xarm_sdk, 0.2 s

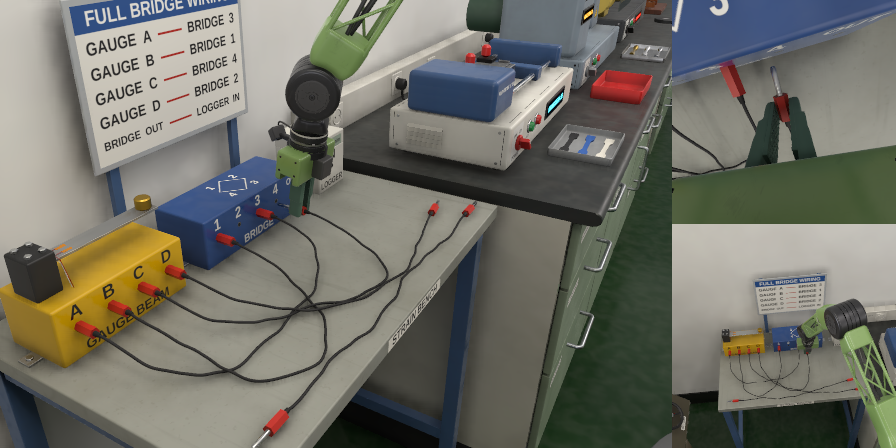R 954 -137 42, 15 -8 -99, -47 -88 0, 14. Base. Camera 831 842 542, 5 -88 -47, -100 -5 0
arm.set_servo_cartesian([953.6, -137.3, 42.1, -180.0, -9.7, -27.8])
arm.set_gripper_position(118)
base.move(0.0, 0.0, 0.0)

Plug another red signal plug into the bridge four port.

arm.set_servo_cartesian([954.0, -144.3, 42.1, -180.0, -9.7, -27.9])
arm.set_gripper_position(54)
